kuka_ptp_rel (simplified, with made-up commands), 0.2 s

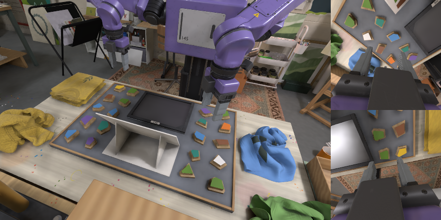R joints 143 74 44 132 -43 -104 84, 374 -276 200, -2 0 -100, 0 -100 0, 50. L joints 142 18 31 97 -17 -71 5, 514 152 215, 0 0 -100, -79 -62 0, 61. Torso joints 786. Base. Camera 930 149 552, -70 -25 -67, -37 93 4

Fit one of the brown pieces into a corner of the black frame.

R: PTP_REL {A1 -4.42, A2 0.80, A3 -1.91, A4 -2.31, A5 -7.30, A6 5.08, A7 -4.85}
L: PTP_REL {A1 -4.42, A2 6.25, A3 1.36, A4 3.98, A5 -10.27, A6 2.36, A7 -18.61}
